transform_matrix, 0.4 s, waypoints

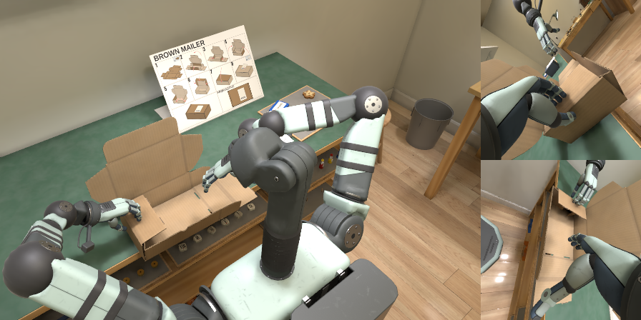R 365 -117 939, -14 -19 -97, 58 78 -24, 81, tips 13 -31 89, 18 110 90, 4 110 91, -11 111 88. L 465 154 886, 2 -31 -95, -1 95 -31, 32, tips 12 -18 104, 18 -62 105, 3 -62 105, -10 -62 102. Base. Camera -223 311 1753, 57 -44 -70, -61 -79 1
right matrix: -0.802 0.581 -0.142 0.365 0.598 0.779 -0.189 -0.117 0.001 -0.236 -0.972 0.939; gripper: 0.081; thumb: 0.013 -0.031 0.089; index: 0.018 0.110 0.090; middle: 0.004 0.110 0.091; ring: -0.011 0.111 0.088
left matrix: -1.000 -0.009 0.017 0.465 -0.014 0.951 -0.308 0.154 -0.013 -0.308 -0.951 0.886; gripper: 0.032; thumb: 0.012 -0.018 0.104; index: 0.018 -0.062 0.105; middle: 0.003 -0.062 0.105; ring: -0.010 -0.062 0.102
base: 0.000 0.000 0.000

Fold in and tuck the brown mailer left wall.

right matrix: -0.559 0.819 -0.128 0.371 0.829 0.550 -0.103 -0.063 -0.014 -0.164 -0.986 0.923; thumb: 0.013 -0.018 0.099; index: 0.017 0.100 0.098; middle: 0.004 0.100 0.099; ring: -0.011 0.097 0.098
left matrix: -1.000 -0.014 0.006 0.465 -0.016 0.954 -0.298 0.154 -0.002 -0.298 -0.955 0.880; thumb: 0.012 -0.017 0.104; middle: 0.003 -0.062 0.106
